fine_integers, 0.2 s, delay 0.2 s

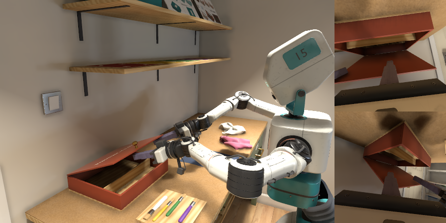R 644 186 162, 70 64 -32, -67 74 0, 0. L 622 367 162, 94 6 -34, -6 100 0, 0. Base. Camera 30 1109 596, 49 -83 -25, -86 -51 -1
64433,18605,16187,-6986,18024,5005,0,62234,36708,16161,-570,19157,418,0,0,0,0

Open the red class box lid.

64451,18632,16199,-6999,18026,5003,0,66076,36819,20036,-582,18854,397,172,-1,1,2
